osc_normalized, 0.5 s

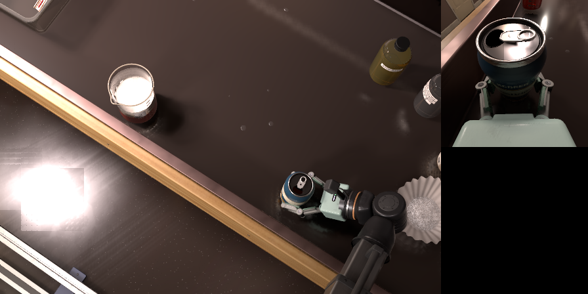R 603 203 45, -22 88 -42, 97 24 0, 64. Camera 254 186 1412, 24 15 -96, 55 -84 1

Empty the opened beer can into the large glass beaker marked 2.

[0.210, 0.607, 0.234, 0.000, 0.000, 0.000, -0.29]
